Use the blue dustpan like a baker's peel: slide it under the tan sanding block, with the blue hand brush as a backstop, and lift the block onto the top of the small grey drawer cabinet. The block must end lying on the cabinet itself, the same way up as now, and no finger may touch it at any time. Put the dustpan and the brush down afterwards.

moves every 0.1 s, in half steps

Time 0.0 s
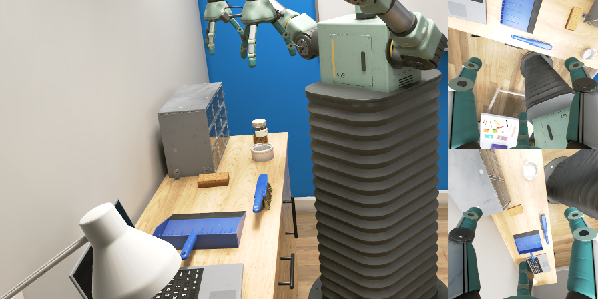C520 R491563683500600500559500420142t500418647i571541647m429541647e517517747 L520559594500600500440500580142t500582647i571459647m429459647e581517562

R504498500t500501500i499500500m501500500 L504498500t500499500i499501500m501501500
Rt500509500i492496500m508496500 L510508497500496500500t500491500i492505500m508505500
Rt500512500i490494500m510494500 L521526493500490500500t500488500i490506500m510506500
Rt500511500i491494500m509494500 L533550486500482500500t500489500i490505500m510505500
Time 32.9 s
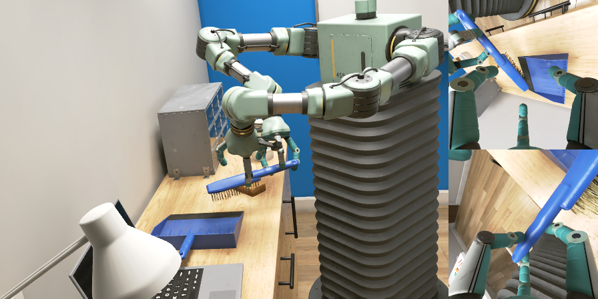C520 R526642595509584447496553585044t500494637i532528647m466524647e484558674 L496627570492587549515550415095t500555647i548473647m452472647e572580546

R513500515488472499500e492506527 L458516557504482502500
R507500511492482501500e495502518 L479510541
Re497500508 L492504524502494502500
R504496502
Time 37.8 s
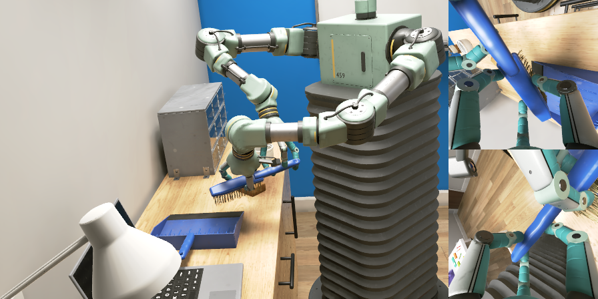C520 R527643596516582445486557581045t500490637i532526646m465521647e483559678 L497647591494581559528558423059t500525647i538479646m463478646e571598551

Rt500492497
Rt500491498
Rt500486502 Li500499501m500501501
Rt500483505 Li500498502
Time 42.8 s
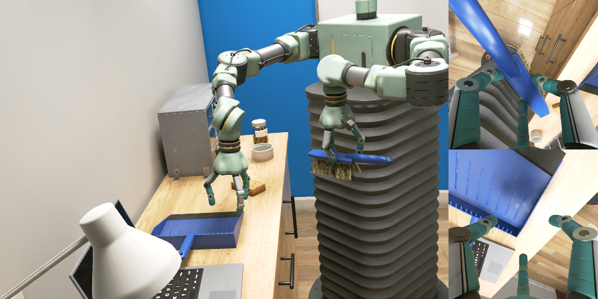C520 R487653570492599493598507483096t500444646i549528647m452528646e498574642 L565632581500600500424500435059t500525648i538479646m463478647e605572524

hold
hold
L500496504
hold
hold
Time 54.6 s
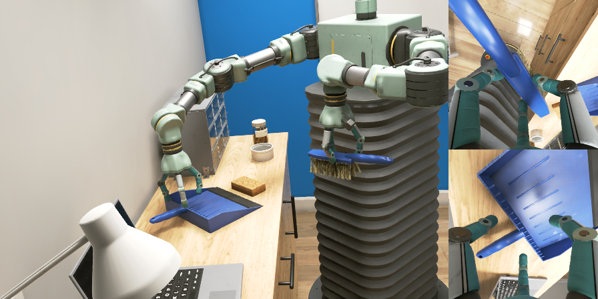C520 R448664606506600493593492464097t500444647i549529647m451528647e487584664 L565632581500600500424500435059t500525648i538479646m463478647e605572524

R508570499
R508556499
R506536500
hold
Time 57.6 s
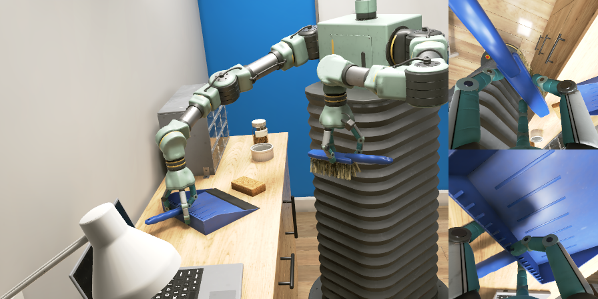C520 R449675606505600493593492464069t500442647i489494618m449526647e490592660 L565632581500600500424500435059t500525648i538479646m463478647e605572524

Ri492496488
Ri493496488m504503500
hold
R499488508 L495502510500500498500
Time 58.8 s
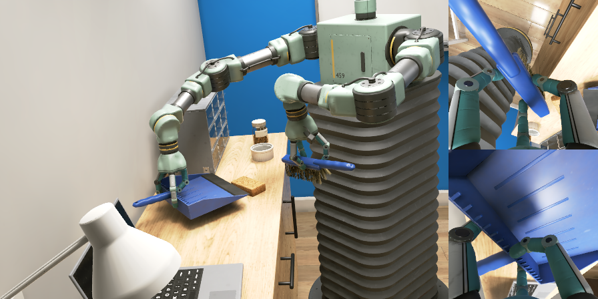C520 R442665615501600490589495455071t500442647i488493615m448525646e484584673 L544643602516598513425521437059t500525648i538479646m463478647e580582538

L401526593517500483500
L401524593517500483500
L401524595517500483500
L403524593517500483500
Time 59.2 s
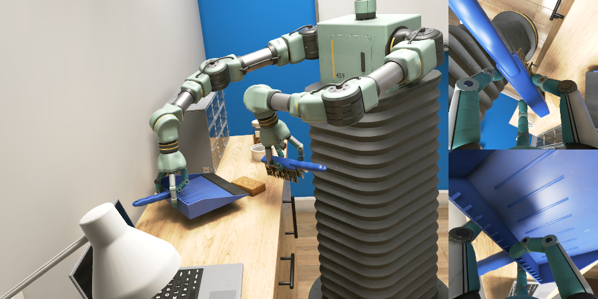C520 R442665615501600490589495454071t500442647i488493615m448525646e483584674 L528647618527594522428535439059t500525648i538479646m463478647e565587554

L405524587517498483500
L418524576515498485500
L433526561513498489500
L455522543509500493500
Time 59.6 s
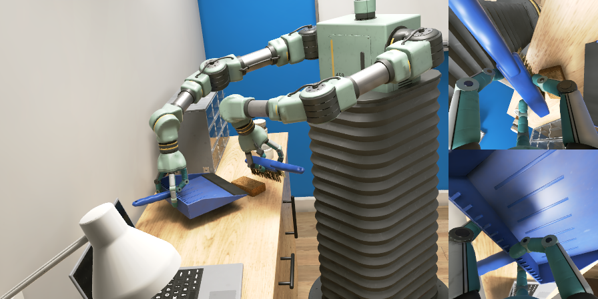C520 R442665615501600490589494454071t500442647i488493615m448525646e483583674 L516651629534589529432545442059t500526648i538479646m463478647e554590573

hold
hold
hold
hold
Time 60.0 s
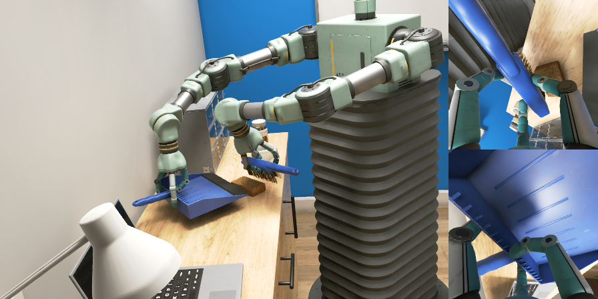C520 R442665615501600490589495454071t500442647i488493615m448525646e483583674 L513653632536588531433547443059t500526648i538479646m463478647e552591578

R506494502
hold
hold
R508498503500500500500 L504502500502496504500
R510502505498500502500 L504510500504494506500
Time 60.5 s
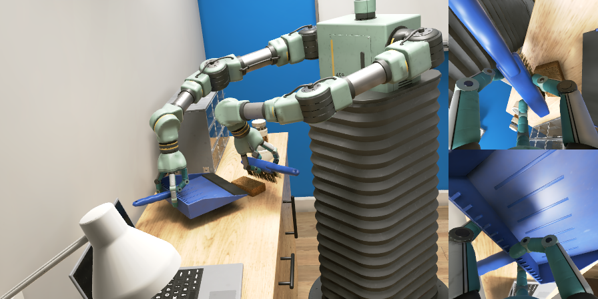C520 R442665615501600490589495454071t500442647i488493615m448525646e483583674 L512654633535588531433547443059t500526648i538479646m463478647e552591578

R514510507498498506500 L504520498507490509500
R513516509495498508500 L504524496509488511500
R515520511495498510500 L504524498507490509500
R517520511493498510500 L504522498
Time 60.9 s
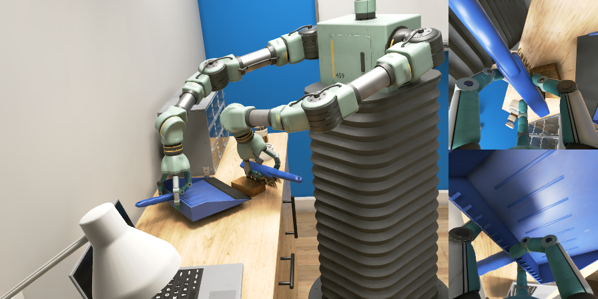C520 R444668616497599488589498455071t500442647i488493615m448525646e482584678 L512658632529589537434546441059t500526648i538480646m463478647e555596574

R517520511493498510500 L504518500
R517520511493498508500 L504514500502498502500
R515516509493498508500 L504510500
R514512507 L506506500
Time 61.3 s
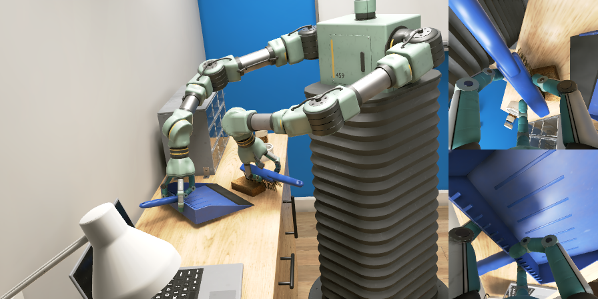C520 R445672617492598484590500456071t500442647i488493615m448525646e482586684 L512661633527588538434546441059t500526648i538480646m463478647e556599574

hold
hold
hold
hold
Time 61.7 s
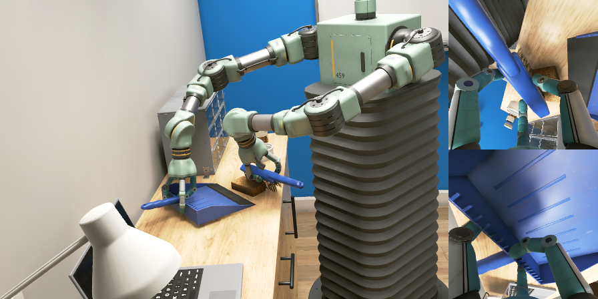C520 R446673618491598483590501456070t500442647i488493615m448526646e482587685 L513661633527588538434546441059t500526648i538480646m463478647e557599573

L504498500
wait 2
R504494500500500502500
L504498500
L504502502
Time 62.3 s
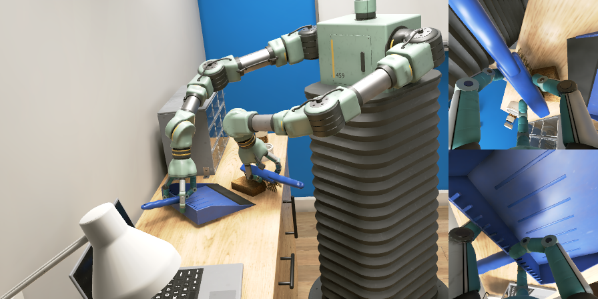C520 R446673618491598483590501456070t500442647i488493615m448526646e482587686 L513661633527588538434546441059t500526648i538480646m463478647e557599573

L506504502
L506506502
hold
L504500500
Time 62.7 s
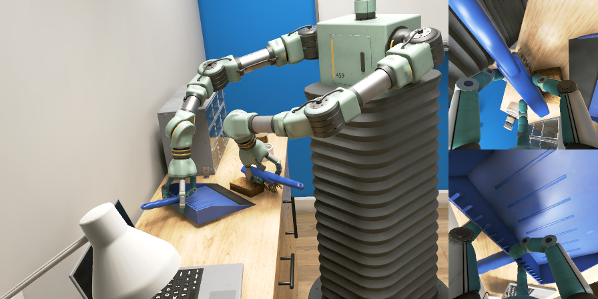C520 R446673618491598483590501456070t500442647i488493615m448526646e481587686 L513663633527588538434546441059t500526648i538480646m463478647e557600574

hold
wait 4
R504496500
R502496498 L504494498
hold
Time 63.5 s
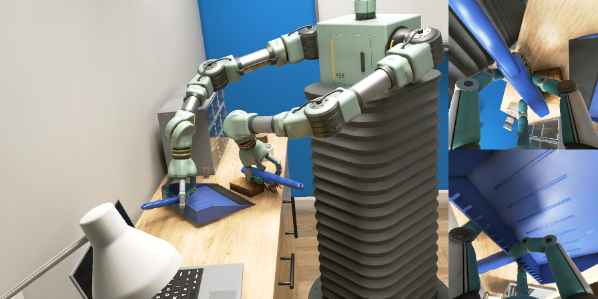C520 R446673618491598483590501456070t500442647i488493615m448526646e482587686 L513663633527588538434546441059t500526648i538480646m463478647e557600574

R504496498
hold
hold
L502490498
L502482498
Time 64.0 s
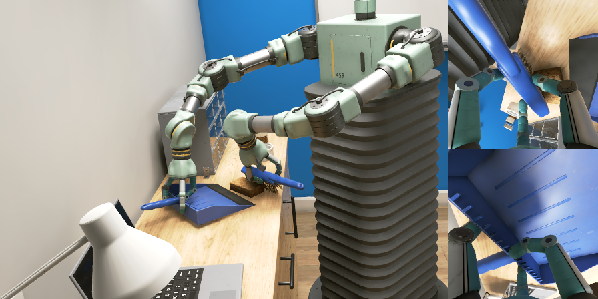C520 R446673617491598483590501456070t500442647i488493615m448526646e482587685 L513663633527588538434546441059t500526648i538480646m463478647e557600574

L502472498
L500468496
L495472492500502500500
L487480485
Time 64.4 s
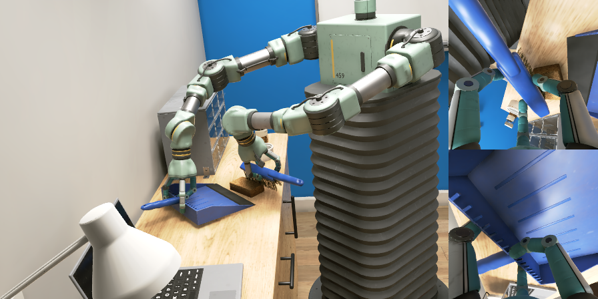C520 R446673617491598483590501456070t500442647i488493615m448526646e482587685 L512659632527588538434546441059t500526648i538480646m463478647e556598573

L485490485
L489500487500502500500
L495508492
L500512496
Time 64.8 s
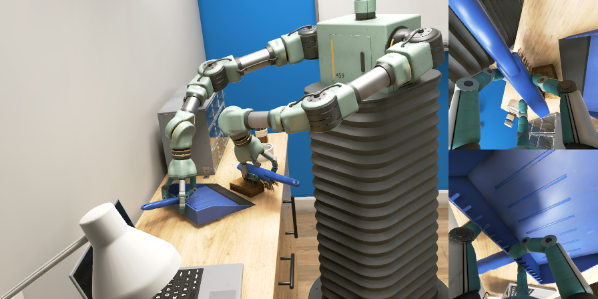C520 R446673617491598483590501456070t500442647i488493615m448526646e482587685 L510659630528588538433546441059t500526648i538480646m463478647e555596574

L504514500
L506514500
L506512500
L506508500
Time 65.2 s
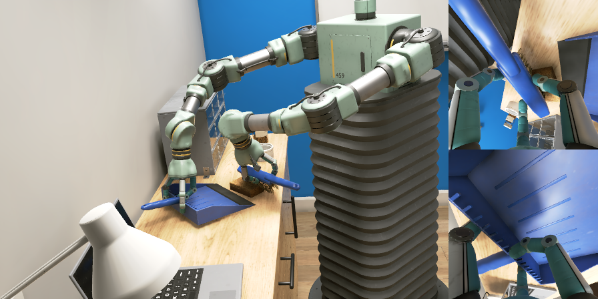C520 R446673617491598483590501456070t500442647i488493615m448526646e482587685 L510661630528588538433546442059t500526648i538480646m463478647e555598575

hold
hold
L504500500
L504500500498500500500
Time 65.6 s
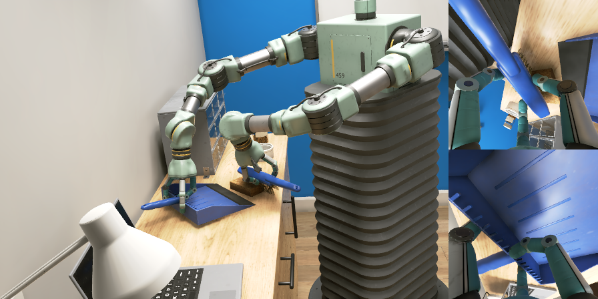C520 R446673617491598483590501456070t500442647i488493615m448526646e482587685 L510662630528588538433546442059t500526648i538480646m463478647e555598575

L504498500
hold
hold
L506498502491500509500e504504496
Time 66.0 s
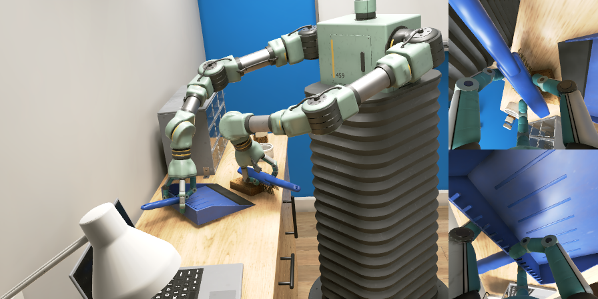C520 R446673617491598483590501456070t500442647i488493615m448526646e482587685 L510662630528588538433546441059t500526648i538480646m463478647e555598575

L508498503485500519500
L510498505478500525500
L512498505476500526500
L510500505478500525500
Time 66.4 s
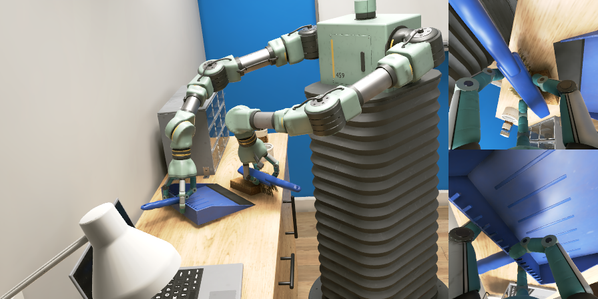C520 R446673617491598483590501456070t500442647i488493615m448526646e482587685 L510662630519593531429535438059t500526648i538480646m463478647e557598572

L508504505482500521500
L506504502
L504506500i499498501m499500500
Li498497501m498500499
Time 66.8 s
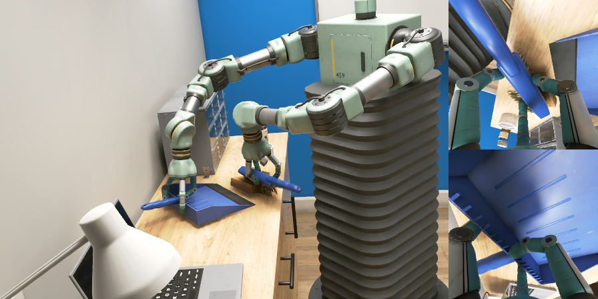C520 R446673617491598483590501456070t500442647i488493615m448526646e482587685 L511663631509597523426522436059t500525648i538479646m463477647e558598570

Li497497501
Li496503500m498508499
Li496510500m499513500
Li497516498m502515500
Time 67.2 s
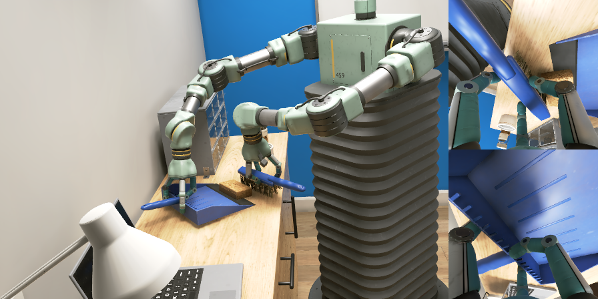C520 R446673617491598483590501456070t500442647i488493615m448526646e482587685 L511664631509597522426522436060t500520646i536471647m461474646e558598571

hold
hold
hold
hold
hold
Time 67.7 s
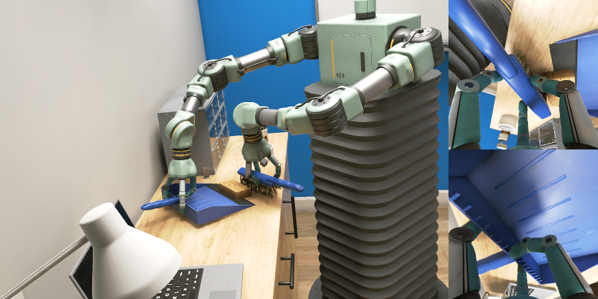C520 R446673617491598483590501456070t500442647i488493615m448526646e482587685 L511664631509597522426521436059t500523647i536475647m461477647e558598571

hold
L500494504496502504500
L497494508493506508500
R506496502 L493492514487512513500
R510496505 L489492517483514517500
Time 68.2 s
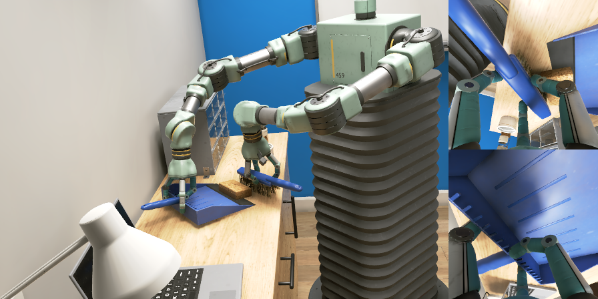C520 R446673617491598483590501456070t500442647i488493615m448526646e482587685 L510664631507598520425518437059t500523647i536475647m461477647e557597572

R519496511 L484490521481516519500
R529496518 L484490521481518519500
R538496525502500498500 L487490517485516517500
R544496527 L491492513487512515500
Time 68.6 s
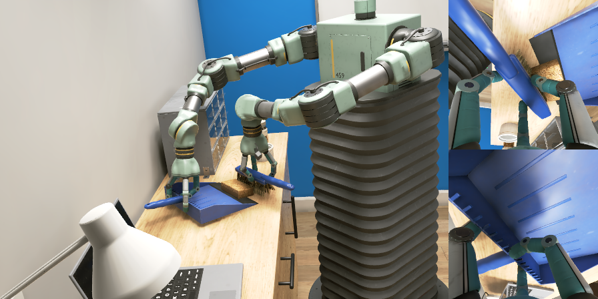C520 R449673620491598483590501456070t500442647i487493615m448526646e481586689 L507663634498600509418503443059t500523647i536475647m461477647e553594576

R548496530 L495494508
R548498530 L500494504
R548498530
R546498527502500498500e498492526
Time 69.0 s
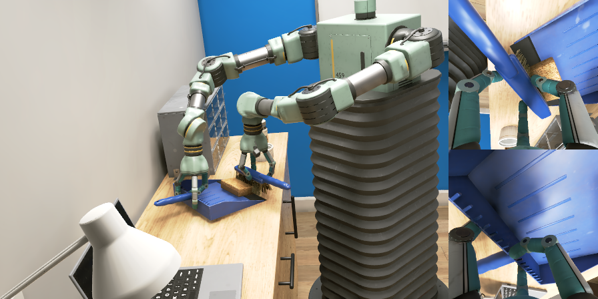C520 R456674624491598484590501456070t500442647i487493615m448526646e481585695 L506663635494600505416498446059t500523647i536475647m461477647e553593578

R538498523502500494500e499496514
R529498516505500492500e500496502 L504494500
R514500507509500489500 L506488500
R502498498511500487500 L508480503
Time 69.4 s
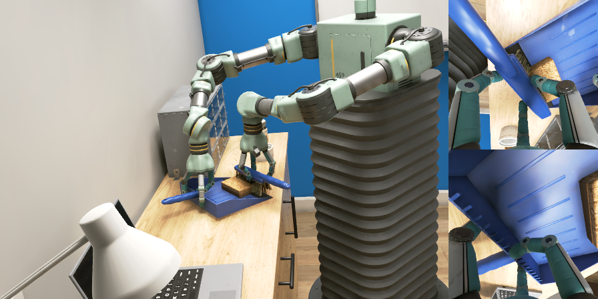C520 R461674627495599486590499456071t500442647i488493615m448526646e480584697 L506662636494600505416498446059t500523647i536475647m461477647e553592578

R489492489511500485500 L514464505
R479484482509500485500 L517448509
R475476480507500486500 L521430512
R477470480505500490500 L521418512
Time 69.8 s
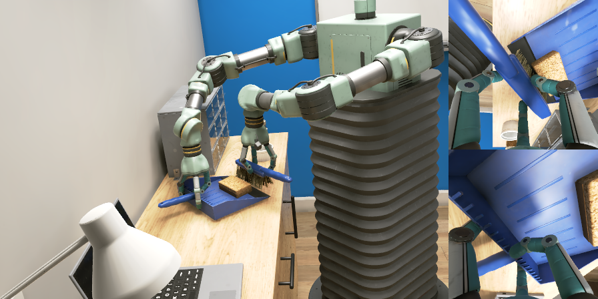C520 R458673625503600491590494456071t500442647i488493615m448525646e481584690 L508656637494600505416498446059t500523647i536475647m461477647e552588577

R481470485504500494500 L523410512
R487474489 L521408512
L517422509
L514440507
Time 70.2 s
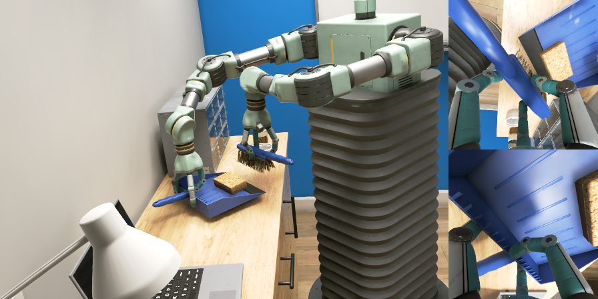C520 R455670623505600492589492456071t500442647i488493615m448525646e481583686 L510643638494600505416497446059t500523647i536475647m461477647e551579576

R502492500500500498500 L510464505
hold
hold
hold
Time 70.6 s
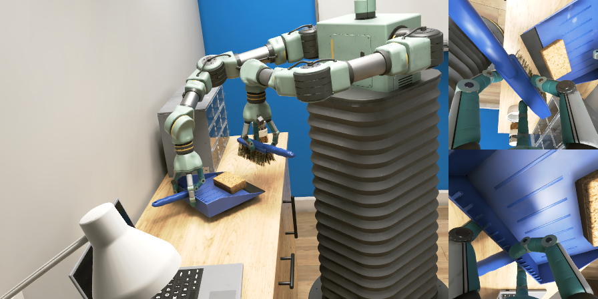C520 R455670623506600492589492456071t500442647i488493615m448525646e481583686 L511639639494600505416498446059t500523647i536475647m461477647e551576576

hold
R504494500502496500500 L518494475500506500500e512508475
R506494498502492500500 L534492448500510500500
R508492497502486500500 L550490417500516500500
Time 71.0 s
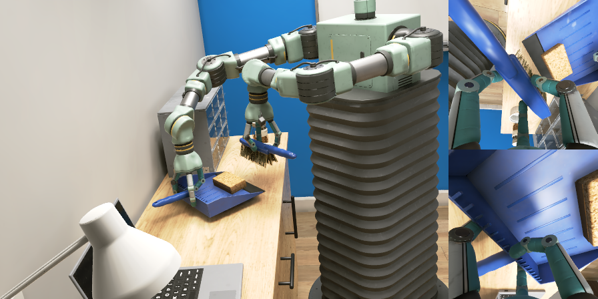C520 R455670623505600493591492458071t500442647i488493615m448525646e481583686 L514638635494600505414498448059t500523647i536475647m461477647e552577573

R510490495500482498500 L562488394500520500500
R513490493500478498500 L565490378500524500500
R513490493500476498500 L562492368500528500500
R515490493500472498500 L550498363500532500500
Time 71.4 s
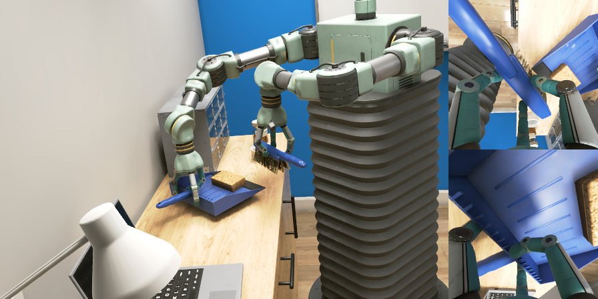C520 R456669622507600493595492469071t500442647i488493615m447525646e481582685 L522637615495600506408498460059t500523647i536475647m461477647e563575555

R515490493502470498500 L538502358500536500500
R515490493502470500500 L520510355500540500500
R515488493502470500500 L506516354500542500500
R515488493500470500500 L494520359500542500500
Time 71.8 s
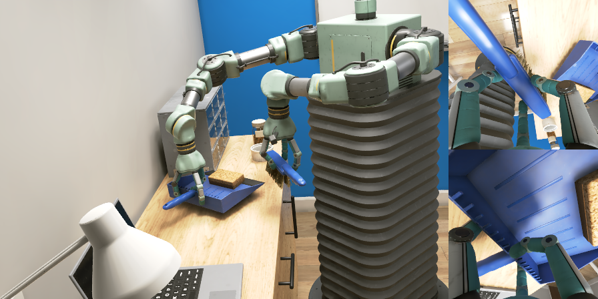C520 R458668620508600495599492485071t500442647i488493615m447525646e481582683 L525640592496600508402498481059t500523647i536475647m461477647e576573541

R515488493500470498500 L488520367500540500500
R515490493500470498500 L484518385498536500500
R513490493502472498500 L487514407498530500500
R513490493502474500500 L492508441
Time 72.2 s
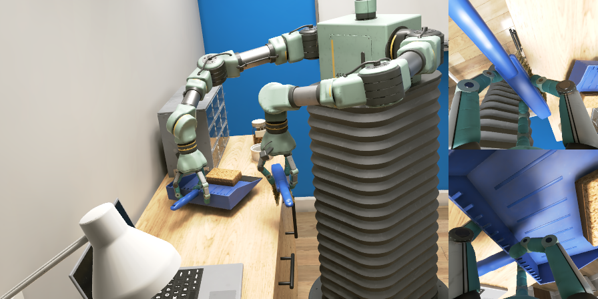C520 R459667619509600496600491502071t500442647i488493615m447525646e481581682 L522643575498600508400498500059t500523647i536476647m461477647e583572535

R510490495502476500500 L496502470500510502500
R510490497502480500500
R508492499502484500500
hold
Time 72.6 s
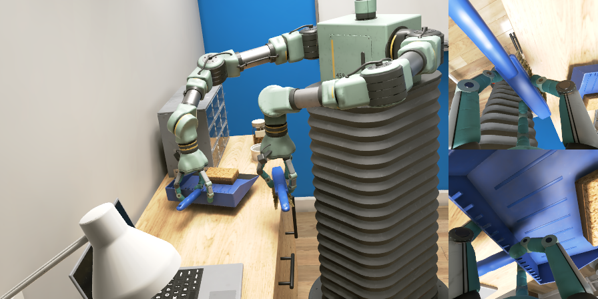C520 R460667618509600498599492512071t500442647i488493615m447525646e482580680 L521643572498600508400498503059t500523647i536476647m461477647e584572535

hold
R504494500
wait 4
L502496502
hold
hold
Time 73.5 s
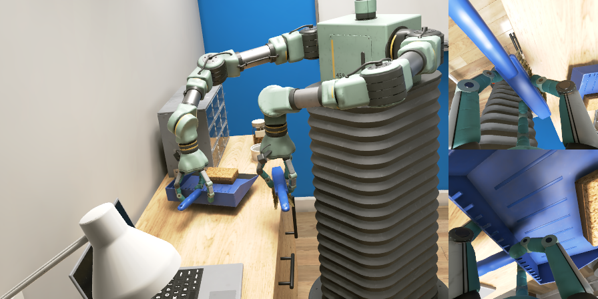C520 R461667618509600498599492514071t500442647i488493615m447525646e482580680 L521644572498600508400498503059t500523647i536476647m461477647e584573535

R504484502 L504496502
R504470502
R504452502
R504440502
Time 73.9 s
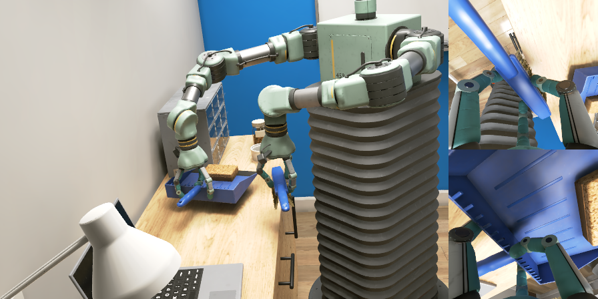C520 R461664618509600498599492514071t500442647i488493615m447525646e481578680 L521644572498600508400498503059t500523647i536476647m461477647e584573535

R504426502
R504416502500498498500
R504404502
R504396504502496498500
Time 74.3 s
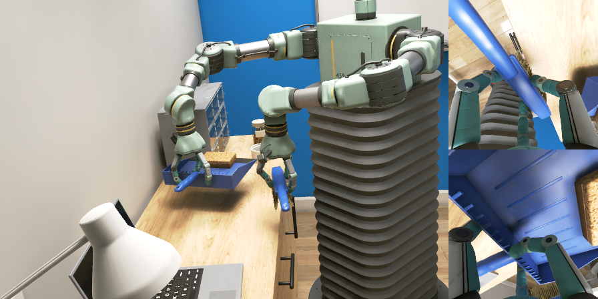C520 R461650618509600497599491514071t500442647i488493615m447525646e481571683 L521644572498600508400498503059t500523647i536476647m461477647e584573535

R506390506502496500500
R505386508502494500500
R507384509502494500500
R507382511502492498500
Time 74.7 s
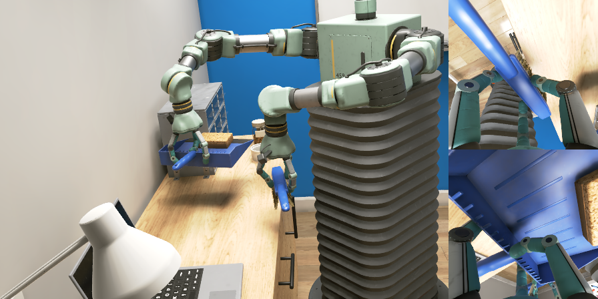C520 R461633619509600498598492517071t500442647i488493615m447525646e481560685 L521644572498600508400498503059t500523647i536476647m461477647e584573535

R509382515502488498500
R509384519500486500500
R510388527500480500500
R514394535500476500500
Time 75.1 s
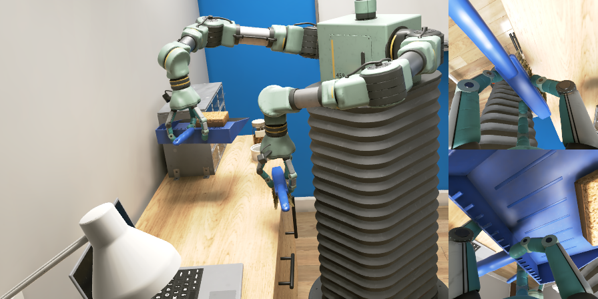C520 R462615622509600498596492526071t500442647i488493615m447525646e483549689 L521644572498600508400498503059t500523647i536476647m461477647e584573535

R515412541502470498500
R517432545502466498500
R517456549502464498500
R516472553500464500500
